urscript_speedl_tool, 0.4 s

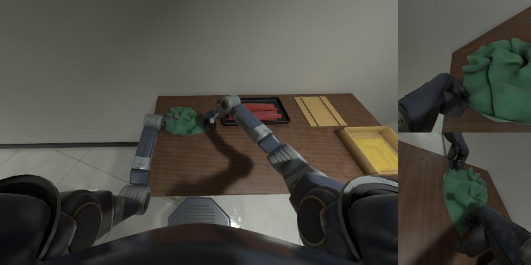R 59 639 446, 11 98 -14, -77 17 61, 42, tips 15 18 124, 21 75 125, 4 76 125, -13 76 122, -28 78 110. L -210 660 463, 3 100 2, 31 1 -95, 0, tips 15 -42 122, 21 -56 124, 4 -58 124, -12 -55 121, -28 -57 110. Base. Head 0 57. Camera 673, 0 84 54, 100 0 0

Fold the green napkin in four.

speedl(in_tool([0.000, 0.004, -0.018, -0.09, 0.02, 0.34]), a=5) # right
rq_move(142) # right
set_thumb([0.000, 0.000, 0.000]) # right
set_index([0.000, 0.000, 0.000]) # right
set_middle([0.000, 0.000, 0.000]) # right
set_ring([0.000, 0.000, 0.000]) # right
set_little([0.000, 0.000, 0.000]) # right
speedl(in_tool([0.000, 0.000, 0.000, 0.00, 0.00, 0.00]), a=5) # left
rq_move(254) # left
set_thumb([0.000, 0.000, 0.000]) # left
set_index([0.000, 0.000, 0.000]) # left
set_middle([0.000, 0.000, 0.000]) # left
set_ring([0.000, 0.000, 0.000]) # left
set_little([0.000, 0.000, 0.000]) # left
set_base([0.000, 0.000, 0.000])
set_head([0.00, 0.00])
